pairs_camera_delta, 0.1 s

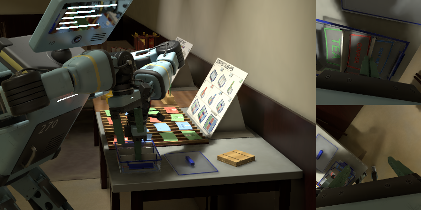R -79 85 1448, 16 97 17, -43 22 -88, 110. L -68 179 1703, 1 97 25, 16 24 -96, 2. Base. Camera 625, 0 -97 -25

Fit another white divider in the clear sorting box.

R: position x=+0 y=+0 z=+0 | L: rotation rx=+0.1 ry=+0.0 rz=+0.0 grip=+24 | base forward=+0 left=+0 turn_left=+0.0
